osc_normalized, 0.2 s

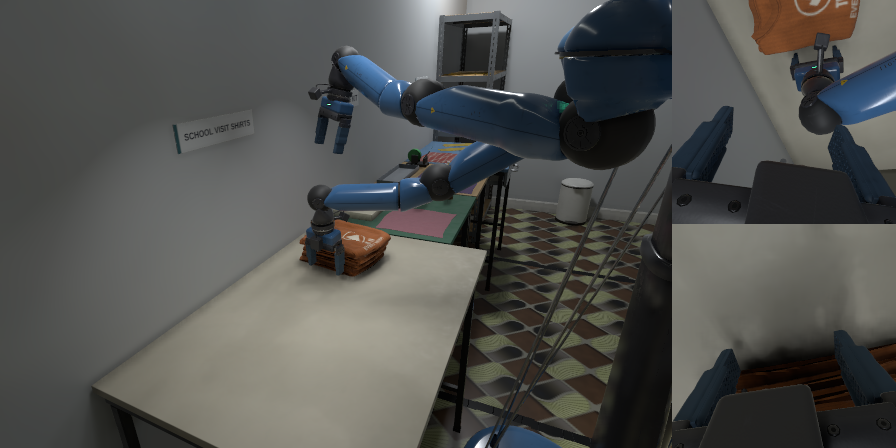R 684 -74 42, 3 -11 -99, 99 -16 5, 92. L 687 -133 397, 22 11 -97, -84 54 -12, 93. Base. Camera 166 894 619, 41 -83 -37, -90 -43 -3

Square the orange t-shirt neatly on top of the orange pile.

[0.006, -0.028, -0.052, -0.059, 0.017, 0.001, -0.95, 0.000, 0.000, 0.000, 0.000, 0.000, 0.000, -0.97, 0.000, 0.000, 0.000]
